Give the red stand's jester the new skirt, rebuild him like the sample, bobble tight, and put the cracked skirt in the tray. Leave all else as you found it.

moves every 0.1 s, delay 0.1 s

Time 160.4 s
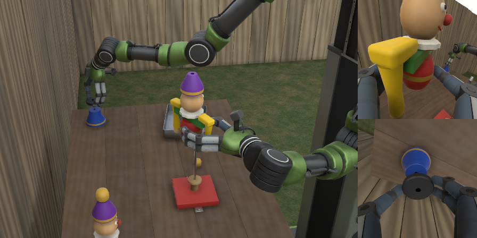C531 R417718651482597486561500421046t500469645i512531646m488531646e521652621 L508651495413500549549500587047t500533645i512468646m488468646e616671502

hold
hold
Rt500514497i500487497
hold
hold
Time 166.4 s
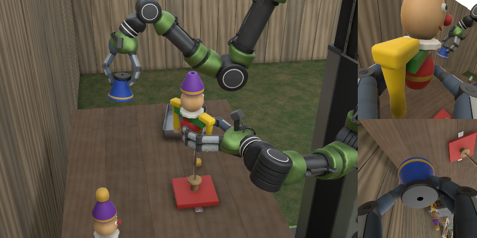C531 R456660576494591460599501485037t500473645i512526646m488528647e543666603 L508651495413500549549500587048t500533646i512468646m488469646e616671502

R530472442499485500500
R530473442499486499500
R530475441499487499500
R531477441499488500500
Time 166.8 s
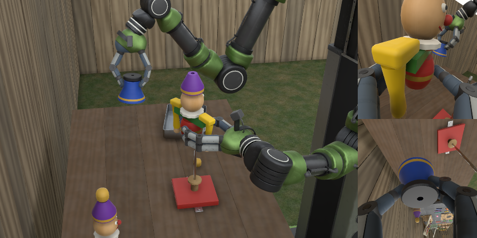C531 R466651556501591459600500503037t500473645i512526646m488528647e540664596 L508651495413500549549500587048t500533646i512468646m488469646e616671502

R531481442499489500500
R530486444500491500500
R525492455500493500500
R518497468500495500500
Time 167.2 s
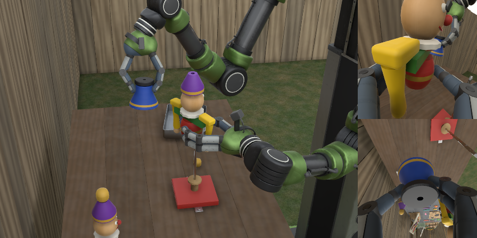C531 R476645536506591459599500515037t500473645i512526646m488528647e538662587 L508651495413500549549500587048t500533646i512468646m488469646e616671502

R510500483
hold
hold
R501499501
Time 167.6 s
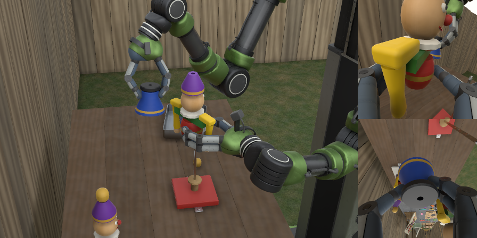C531 R480645529507591460598500519037t500473645i512526646m488528647e539661583 L508651495413500549549500587048t500533646i512468646m488469646e616671502

hold
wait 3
R501499502
Lt500484496i500512498m500512498
hold
